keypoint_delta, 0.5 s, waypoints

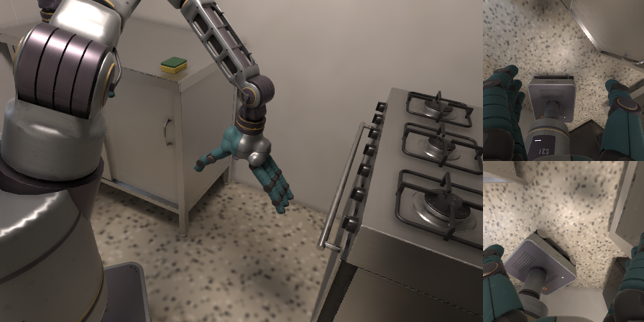R 45 710 835, -7 100 3, 90 8 -42, 202, tips 0 -152 211, 37 167 204, 0 163 207, -37 163 206. L -554 533 1083, 0 100 0, 94 0 34, 202, tips 0 120 232, 37 -117 234, 0 -117 234, -37 -117 234. Camera 1386, 5 58 81, 100 -8 0

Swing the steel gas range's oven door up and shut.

done
